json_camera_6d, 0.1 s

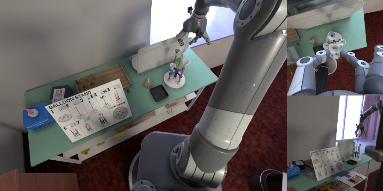R 252 -312 815, -1 33 95, 99 -14 6, 30, tips 0 -27 176, 30 119 162, 0 26 178, -30 121 160. Camera 937, 0 -49 -87
{"arm": {"position": [0.252, -0.312, 0.815], "rotation": [-0.152, -0.935, 0.321, 0.988, -0.140, 0.062], "gripper": 0.030, "thumb": [0.000, -0.027, 0.176], "index": [0.030, 0.119, 0.162], "middle": [0.000, 0.026, 0.178], "ring": [-0.030, 0.121, 0.160]}}

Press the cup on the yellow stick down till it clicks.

{"arm": {"position": [0.252, -0.328, 0.786], "rotation": [-0.153, -0.934, 0.323, 0.988, -0.140, 0.063], "gripper": 0.046, "thumb": [0.000, -0.036, 0.176], "index": [0.030, 0.125, 0.156], "middle": [0.000, 0.034, 0.178], "ring": [-0.030, 0.124, 0.157]}}
